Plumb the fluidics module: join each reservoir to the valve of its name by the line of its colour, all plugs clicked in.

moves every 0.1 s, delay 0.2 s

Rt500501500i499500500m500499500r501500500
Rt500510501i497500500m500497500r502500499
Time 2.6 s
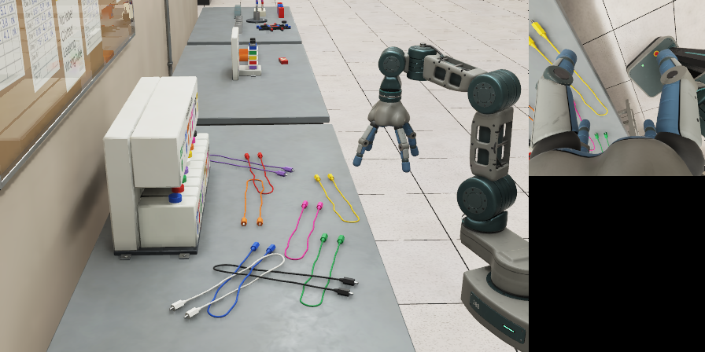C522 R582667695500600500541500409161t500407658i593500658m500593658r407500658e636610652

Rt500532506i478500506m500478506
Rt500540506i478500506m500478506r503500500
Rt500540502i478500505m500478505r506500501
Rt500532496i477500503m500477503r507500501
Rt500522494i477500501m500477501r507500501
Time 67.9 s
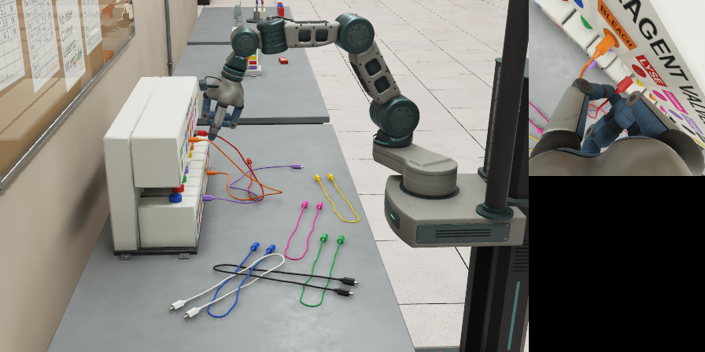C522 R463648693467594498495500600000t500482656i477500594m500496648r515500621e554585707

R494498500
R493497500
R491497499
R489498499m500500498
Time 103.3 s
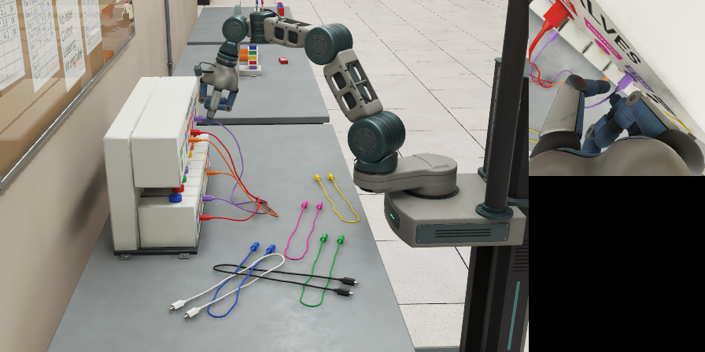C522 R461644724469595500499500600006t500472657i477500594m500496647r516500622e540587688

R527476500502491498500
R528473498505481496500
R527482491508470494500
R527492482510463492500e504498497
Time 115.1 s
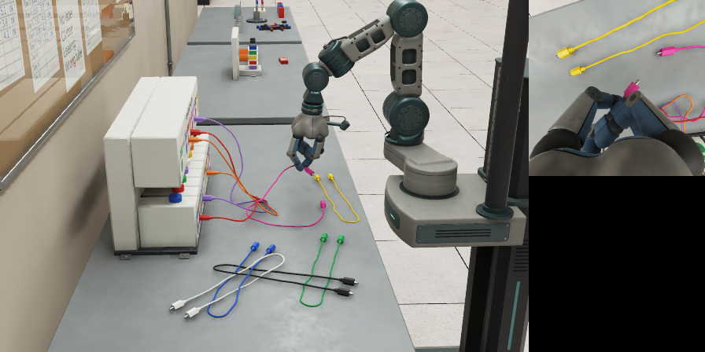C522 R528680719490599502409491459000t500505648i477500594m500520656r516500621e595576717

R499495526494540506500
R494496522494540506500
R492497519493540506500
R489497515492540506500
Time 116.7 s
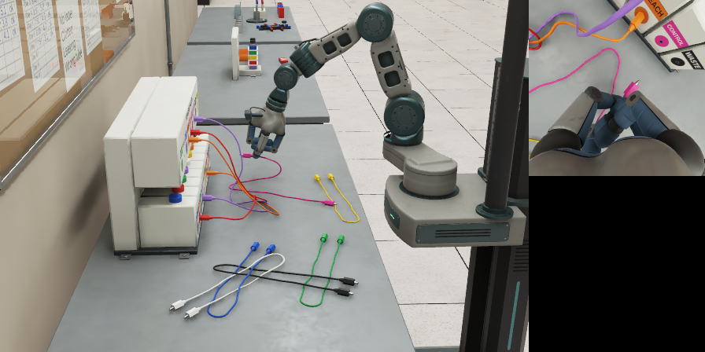C522 R487682735465594502506500600000t500505648i477500594m500520656r516500621e569582722

R469518499
R478515500
R484509500
R490504499
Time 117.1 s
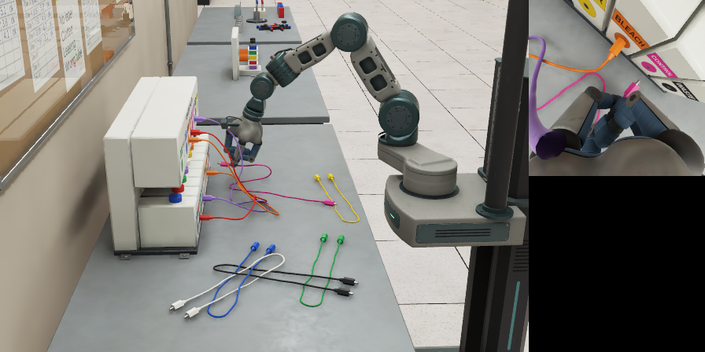C522 R473689735465594502506501600000t500505648i477500594m500520656r516500621e555588723

R495501500
hold
hold
hold
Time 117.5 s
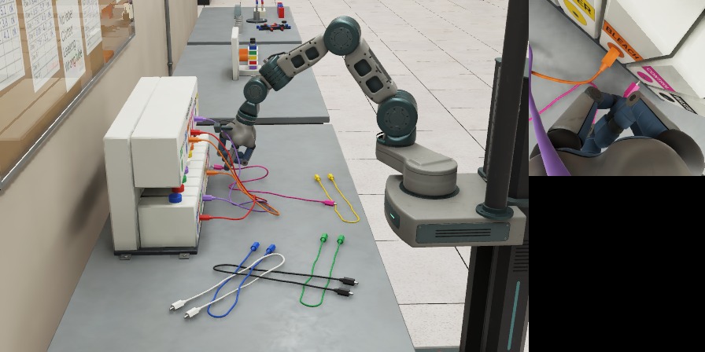C522 R470690735464593502506500600000t500505648i477500594m500520656r516500621e552589723

R498498500500500499500
R496497501500501497500
R494497501
R493498500
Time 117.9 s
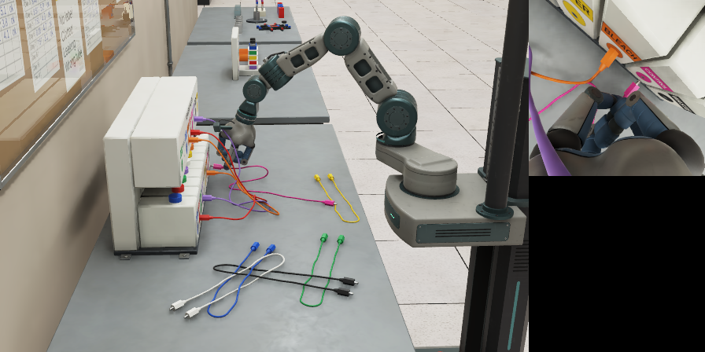C522 R469689735466594502507500600000t500505648i477500594m500520656r516500621e551589723

R494498500
R494498500500500501500
R494496500500500504500t500502500
R493494499500500506500t500503500
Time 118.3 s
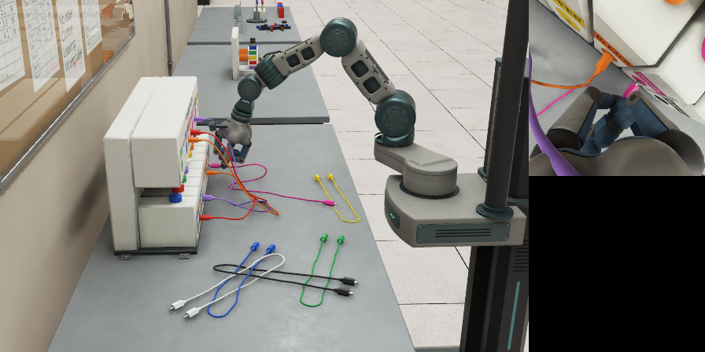C522 R467689735467594502507500600000t500505648i477500594m500520656r516500621e549590722

R491495498501499505500t500504500
R490498497t500504499
R490499497500499502500
Rt500502497
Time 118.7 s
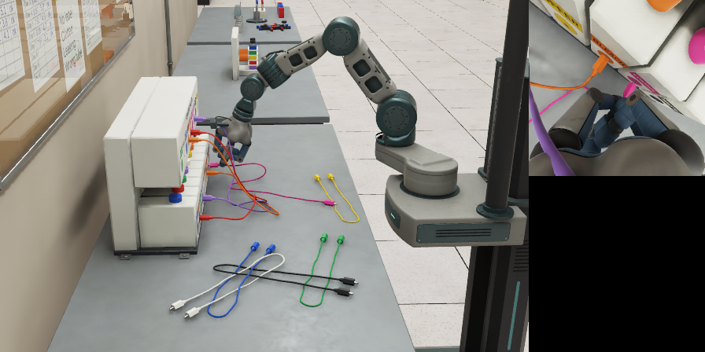C522 R466688735463593503508500600000t500506648i477500594m500522656r516500621e550589722

hold
R492498498
hold
Rt500501500
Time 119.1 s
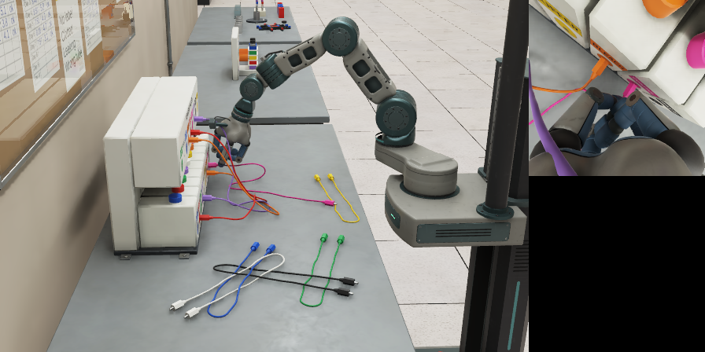C522 R465688735462592503507500600000t500505648i477500594m500521656r516500621e550590722

R495498500
R496499500
R498499500t500503499
R500499500
R501499500
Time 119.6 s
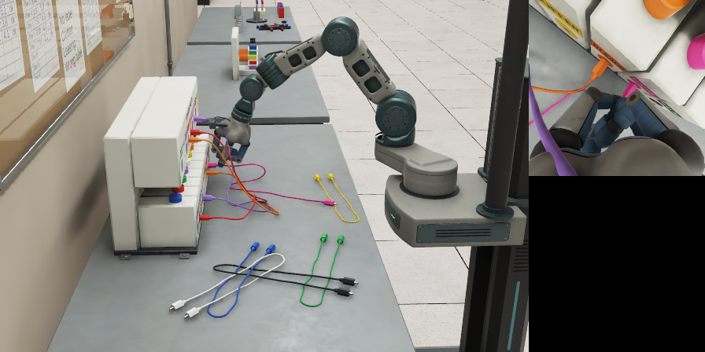C522 R465687735461592503507500600000t500505648i477500594m500521656r516500621e551589722

R502500501
Rt500500499
hold
hold
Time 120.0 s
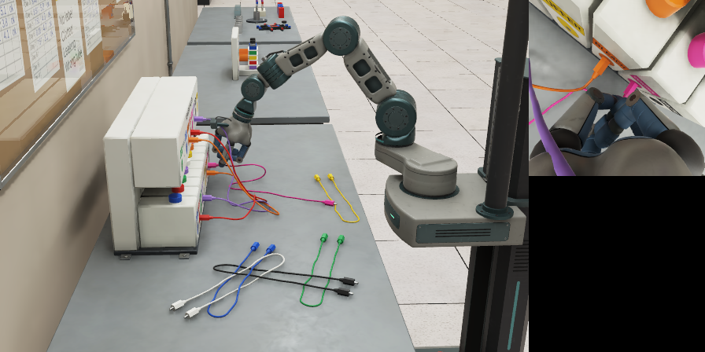C522 R466687735461592503507500600000t500505648i477500594m500521656r516500621e551589722

Rm500491496
Rm500508502
hold
hold
R500500500t500501500
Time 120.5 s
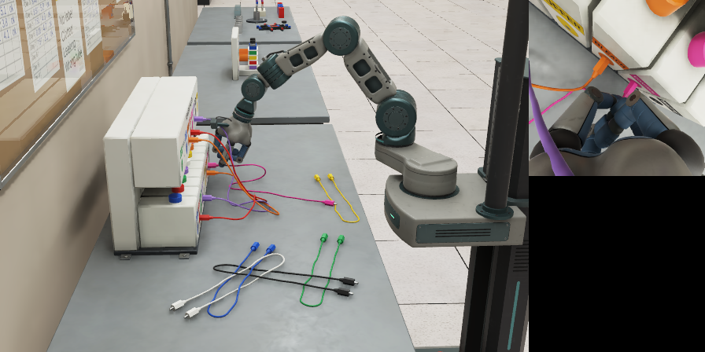C522 R466687735461592503507500600001t500505648i477500594m500524657r516500621e551589722

Rm500502500
hold
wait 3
R504495500
R509489500
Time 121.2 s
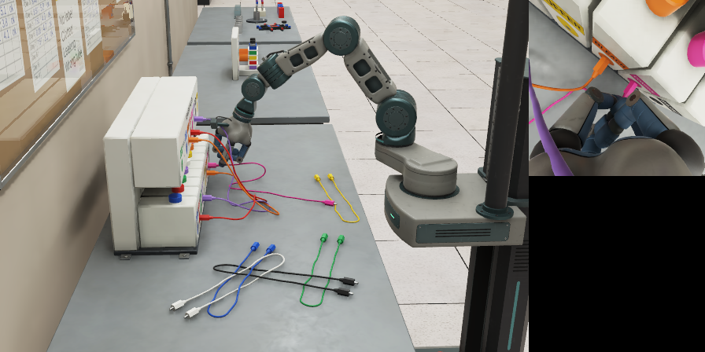C522 R466687735461592503507500600005t500505648i477500594m500528657r516500621e551589722

R517486500
R526486500
R538487501
R547487501
